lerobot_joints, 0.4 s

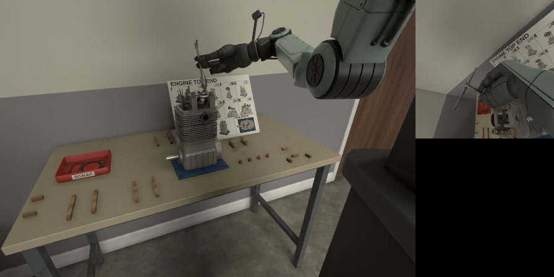R joints -6 11 91 68 -79 30, 547 302 1134, -44 89 -12, 86 37 -36, 3, tips 19 46 149, 31 67 150, 9 69 150, -13 52 68. Torso joints 830. Base. Camera -214 221 1218, 89 7 -45, 8 -100 -1
{"j1.pos": -5.9, "j2.pos": 11.4, "j3.pos": 90.6, "j4.pos": 68.5, "j5.pos": -79.0, "j6.pos": 29.9, "grip.pos": 2, "thumb_x.pos": 18.9, "thumb_y.pos": 46.2, "thumb_z.pos": 148.6, "index_x.pos": 30.6, "index_y.pos": 66.8, "index_z.pos": 149.8, "middle_x.pos": 8.8, "middle_y.pos": 69.0, "middle_z.pos": 149.7, "ring_x.pos": -13.3, "ring_y.pos": 51.8, "ring_z.pos": 67.9, "t1.pos": 830.4, "forward.pos": 0.0, "left.pos": 0.0, "turn_left.pos": 0.0}

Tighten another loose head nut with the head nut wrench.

{"j1.pos": -4.7, "j2.pos": 12.1, "j3.pos": 86.3, "j4.pos": 74.8, "j5.pos": -80.2, "j6.pos": 21.4, "grip.pos": 0, "thumb_x.pos": 20.2, "thumb_y.pos": 61.1, "thumb_z.pos": 143.6, "index_x.pos": 29.2, "index_y.pos": 59.8, "index_z.pos": 147.3, "middle_x.pos": 7.8, "middle_y.pos": 60.5, "middle_z.pos": 145.8, "ring_x.pos": -13.3, "ring_y.pos": 51.9, "ring_z.pos": 67.8, "t1.pos": 830.4, "forward.pos": 0.0, "left.pos": -0.1, "turn_left.pos": 0.0}
